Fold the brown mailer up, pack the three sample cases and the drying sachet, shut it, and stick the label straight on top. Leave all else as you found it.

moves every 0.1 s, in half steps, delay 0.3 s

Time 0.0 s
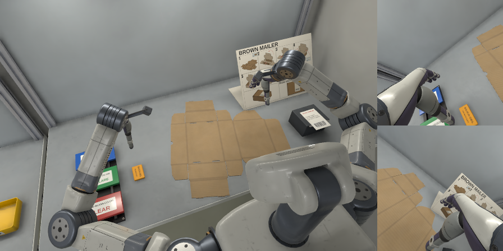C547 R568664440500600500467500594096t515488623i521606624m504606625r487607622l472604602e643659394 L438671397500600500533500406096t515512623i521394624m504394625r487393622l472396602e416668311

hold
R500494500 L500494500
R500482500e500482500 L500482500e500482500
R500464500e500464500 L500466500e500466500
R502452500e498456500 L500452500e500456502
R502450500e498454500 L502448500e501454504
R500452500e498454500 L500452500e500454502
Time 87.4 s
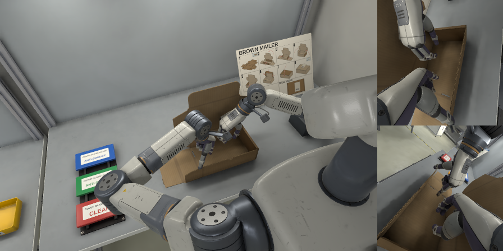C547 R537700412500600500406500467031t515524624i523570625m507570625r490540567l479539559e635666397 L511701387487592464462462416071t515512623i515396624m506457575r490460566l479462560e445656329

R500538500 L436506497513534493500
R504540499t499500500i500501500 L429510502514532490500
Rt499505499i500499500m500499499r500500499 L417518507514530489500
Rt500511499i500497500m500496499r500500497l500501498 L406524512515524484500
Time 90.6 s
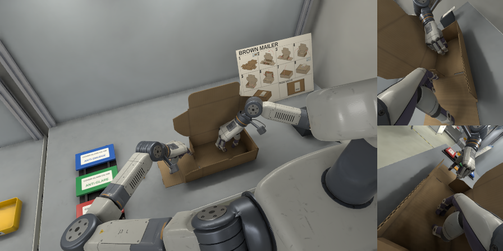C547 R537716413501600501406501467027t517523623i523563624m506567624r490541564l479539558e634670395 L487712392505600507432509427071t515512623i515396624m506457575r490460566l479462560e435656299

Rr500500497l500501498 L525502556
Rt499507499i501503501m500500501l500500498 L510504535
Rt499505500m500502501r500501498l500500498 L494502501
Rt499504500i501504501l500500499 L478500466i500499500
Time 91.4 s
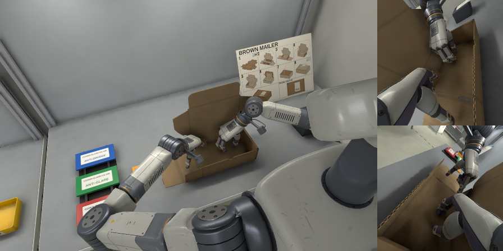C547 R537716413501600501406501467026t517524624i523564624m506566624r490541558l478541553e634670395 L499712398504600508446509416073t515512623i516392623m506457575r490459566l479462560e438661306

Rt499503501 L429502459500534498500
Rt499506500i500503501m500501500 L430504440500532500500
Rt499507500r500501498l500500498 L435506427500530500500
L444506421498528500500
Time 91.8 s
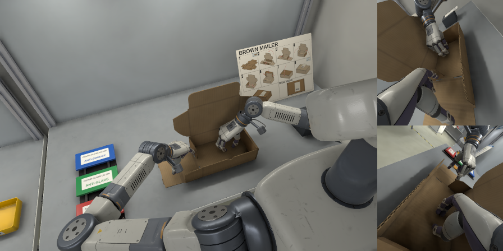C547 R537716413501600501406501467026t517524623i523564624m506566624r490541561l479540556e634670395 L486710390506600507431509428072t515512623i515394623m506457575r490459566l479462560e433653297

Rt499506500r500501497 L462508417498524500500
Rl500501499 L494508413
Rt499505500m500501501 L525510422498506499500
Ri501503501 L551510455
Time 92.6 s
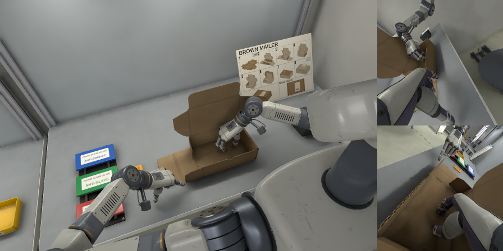C547 R537716413501600501406502467026t517524624i523564624m506567624r490542559l478541554e634670395 L477712357508600505413509451072t515512623i515394624m506457575r490459566l479462560e430638274

Rr500499502 L490502578
Rt499504500 L495504547
Rt499507499i500503501m500500501r499500500
Rt499510499i500501501m500498500r500501498l501501498
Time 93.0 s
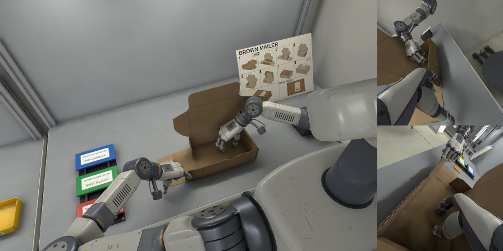C547 R537716413501600501406502467027t517524624i523564624m506566624r490541561l479540555e634670395 L483712369508600505413509451071t515512623i516396624m506457574r490459566l479462560e431646284

Rt499511499i500500501m500497500r500500497 Li499498499
Rr500501497l501501498
Rt499509499i500502501m501500500r500501497l500501498
Rt499506500i500503501m500502501 L496504507
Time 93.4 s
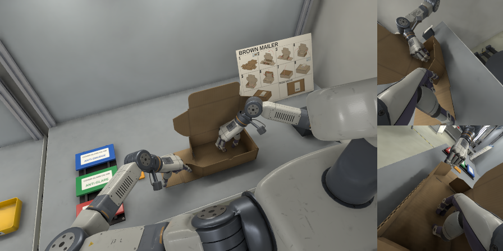C547 R537716413501600501406502467027t517524623i523564624m506567624r490541562l478540556e634670395 L482712374508600505413509451071t515512623i516395624m506457575r490459566l479462560e431649288

Rt499505500 L494506510i499498499
Rt499504500i500504501m500502501r500500501l500499501 L494506510
Rt499503500m500502501r500499503l500499502
Rt499502500i501505501m500503501l501499503
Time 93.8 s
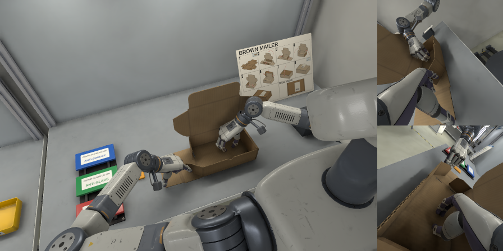C547 R537716412501600501406501467026t517524624i523564624m506566624r490542558l479541553e634670395 L482712374508600505413509451071t515512623i515395624m506457575r490459566l479462560e431649288

Rr500499503l501499503
Rr500499503 Li499500500
Rt498501501l500500502 Li499502500
Rr500500502l500500502 L511504522i499503501
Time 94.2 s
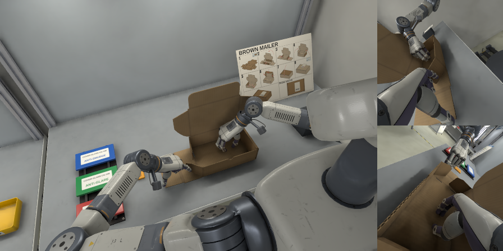C547 R537716412501600501406501467026t517524624i523564624m506566624r490541560l478540554e634670395 L482713374508600505413509452072t515512623i515394623m506457575r490459566l479462560e431649288

L533504552i499503501
L556504561i500502501
Rr500500501 L576504544i500502500
L582504516
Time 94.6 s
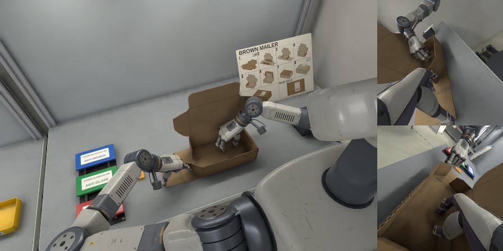C547 R537716412501600501406502467027t517523624i523565624m506567624r490540563l479540557e634670395 L483713376508600505413509451070t515512623i515397624m506457575r490459566l479462560e432650290

L574504491
L550502484i501500500
L523502493500500500500i501501501
L504504501i501502501
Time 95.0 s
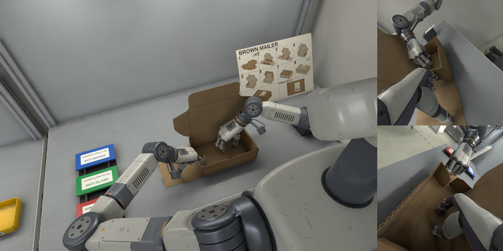C547 R537716412501600501406502467028t517523624i523565624m506567624r490541564l479540558e634670395 L498713384508600505413509451068t515512623i515402625m506457575r490459566l479462560e435657301

Rl500500501
hold
Li501501500
hold
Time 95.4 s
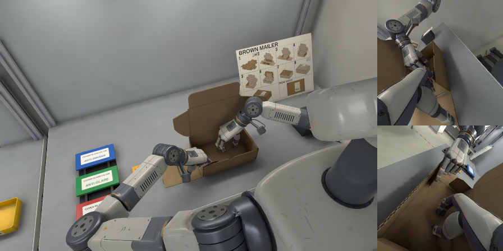C547 R537716412501600501406502467028t517523624i523565624m506567624r490541564l479540558e634670395 L505713381507600505413509451068t515512623i515402626m506457575r490459566l479462560e436658301

hold
L471500517t500489502i500506502
L442496526t500484500i499512493
L424496518t500485499i499510494e487476487
L415496504500502500500t500490494i500506490
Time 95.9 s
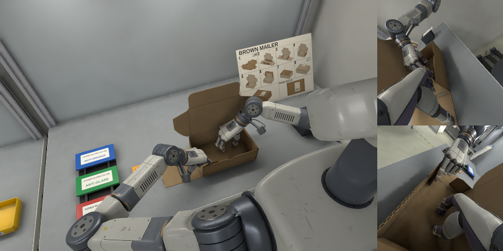C547 R537716412501600501406502467028t516523624i523565624m506567624r490541565l479540559e634670395 L504713381508600505413509451067t515512623i516404626m506457575r490459566l479462560e436658301

L414498502500508500500t500489488i501508486
L415504504498512500500t501489485i501506490
L417510507498514500500t500495491i501502493
L422510510500516500500t500496493i500501497
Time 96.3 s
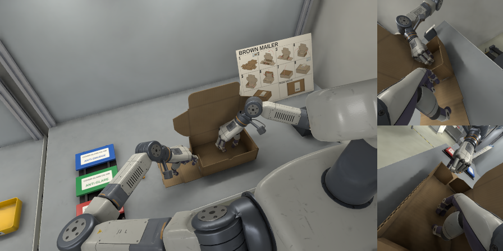C547 R537716412501600501406502467028t517523624i523565624m506567624r490541565l479540559e634670395 L488711383508600505413509452042t515493621i515417618m506457575r490459566l479462560e433654298

L429510511500516500500t499496500i500504499m500500499r500500499l500499499
L439508510498514500500t500498498i500502499r500501500
L465506506498508500500t501494498i501506498m500500498r500500499
L487504507t501500498i500499499m500500501r500500501
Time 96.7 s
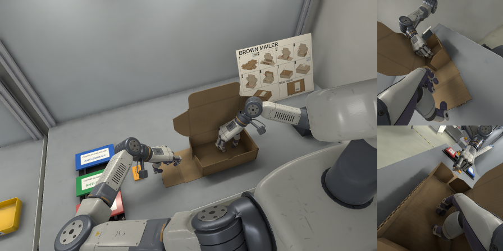C547 R537716412501600501406502467028t516523624i523565624m506567624r490541565l479540559e634670395 L471712384508600505408509462030t516484608i516423608m506457575r490459566l479461560e433653297

Li500498500m500500501
Lt500503500
hold
hold
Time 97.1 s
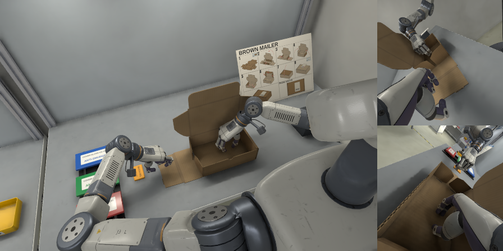C547 R537716412501600501406502467028t517523624i523565624m506567624r490541565l479540559e634670395 L464712384508600504406509467024t516480606i517426607m506457574r490460566l479461559e433653299

hold
L497528505
L497550505498500499500
L499552504
L501540506498500500500
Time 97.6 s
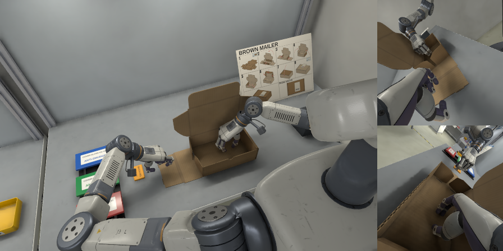C547 R537716412501600501406502467028t517523624i523565624m506567624r490541565l479540559e634670395 L464713385508600504406509467027t516483606i516424607m506457574r490460566l479461559e433653299

L508522508e502502508
L514512509
L519512512
L521512511
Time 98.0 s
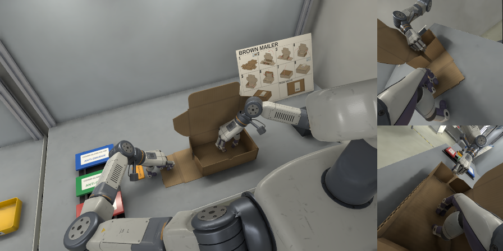C547 R537716412501600501406502467028t516523624i523565624m506567625r490541565l479540559e634670395 L465721385508600503406509467028t517483606i516424607m506457574r490460566l479461559e435657301

L521510511
L519510512
L512510509
L508508506t499499500
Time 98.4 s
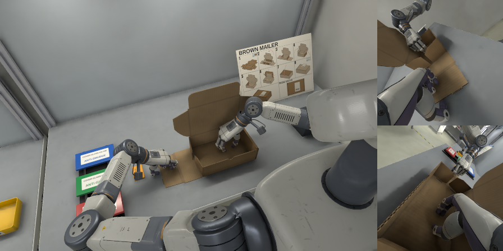C547 R537716412501600501406502467028t516523624i523565624m506567625r490541565l479540559e634670395 L468721386507600503406508467028t516483607i516424607m506457574r490460566l479461559e435657302

L507500504502502489500
L507486504504502483500t499498499
L510466508506500480500
L515446511506500482500t500496498
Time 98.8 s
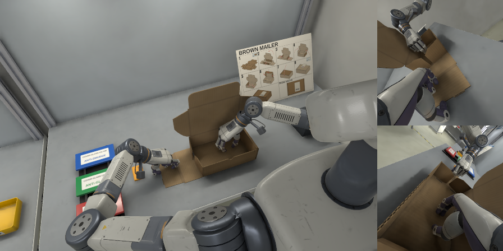C547 R537716412501600501406502467028t516523624i523565624m506567624r490541565l479540559e634670395 L470720387508600503406508467029t516484607i516424607m506457574r490460566l479461559e436657303

L526432512503500487500
L535426516502500491500t499495498
L546424522e493478514
L557424525499502496500e495478524
